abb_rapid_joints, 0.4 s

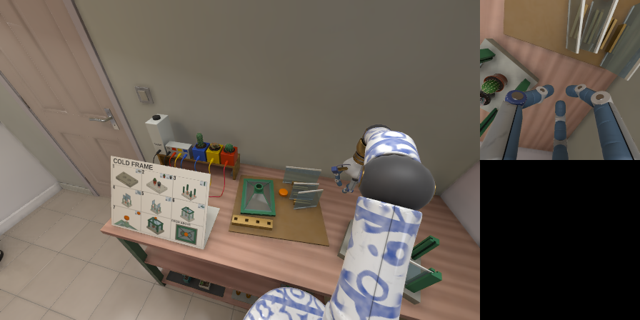R joints 4 35 -15 76 11 67 -14, 600 -120 176, 7 0 -100, 99 -10 7, 22, tips 0 -20 147, 16 10 147, -16 10 147. Torso joints 508. Base. Camera 22 173 722, 74 19 -64, 25 -97 0
MoveAbsJ [3.7,35.3,-14.9,75.6,10.7,66.7,-14.1], vmax, fine, tool0;
g_MoveTo 22.4;
Set_thumb [0.0,-19.9,146.7];
Set_index [15.9,10.2,146.8];
Set_middle [-15.9,10.1,146.6];
Set_torso [507.8];
Set_base [0.0,0.0,0.0];

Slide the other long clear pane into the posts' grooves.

MoveAbsJ [-2.2,42.7,-11.8,63.8,10.7,65.6,-10.6], vmax, fine, tool0;
g_MoveTo 23.6;
Set_thumb [0.0,-19.4,146.8];
Set_index [16.9,10.2,146.8];
Set_middle [-17.4,11.2,147.0];
Set_base [0.0,-0.1,0.0];
